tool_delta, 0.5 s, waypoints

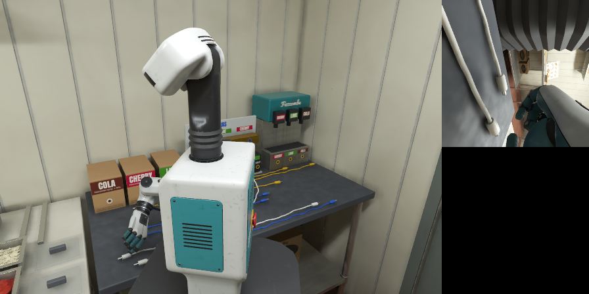R -348 710 832, -64 69 -35, 48 0 -88, 12, tips 18 28 107, 18 66 108, 6 44 74, -10 40 66, -21 39 60. Base. Camera 753, 0 35 94, 100 0 0

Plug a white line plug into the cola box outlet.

R525497534499500499499t501499500i500501500m500500500r500500499l500500500 B500500500
